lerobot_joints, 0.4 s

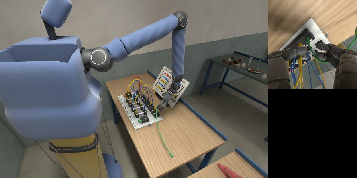R joints -37 120 -52 110 7 34 -47, 221 -677 971, -11 51 -85, -90 32 31, 30, tips 0 -27 159, 15 25 160, -15 25 161. Torso joints 926. Base. Camera -716 -431 1847, 82 -1 -57, -3 -100 -2
{"j1.pos": -37.1, "j2.pos": 119.6, "j3.pos": -52.0, "j4.pos": 110.1, "j5.pos": 6.6, "j6.pos": 34.0, "j7.pos": -46.8, "grip.pos": 20, "thumb_x.pos": 0.0, "thumb_y.pos": -27.0, "thumb_z.pos": 158.8, "index_x.pos": 15.2, "index_y.pos": 25.3, "index_z.pos": 160.0, "middle_x.pos": -15.2, "middle_y.pos": 25.3, "middle_z.pos": 160.7, "t1.pos": 925.8, "forward.pos": 0.0, "left.pos": 0.0, "turn_left.pos": 0.0}

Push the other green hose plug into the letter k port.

{"j1.pos": -29.0, "j2.pos": 132.7, "j3.pos": -63.0, "j4.pos": 122.5, "j5.pos": 10.2, "j6.pos": 21.1, "j7.pos": -46.7, "grip.pos": 20, "thumb_x.pos": 0.0, "thumb_y.pos": -27.0, "thumb_z.pos": 159.0, "index_x.pos": 15.2, "index_y.pos": 25.7, "index_z.pos": 159.9, "middle_x.pos": -15.2, "middle_y.pos": 25.7, "middle_z.pos": 160.0, "t1.pos": 925.3, "forward.pos": 0.0, "left.pos": 0.0, "turn_left.pos": 0.0}
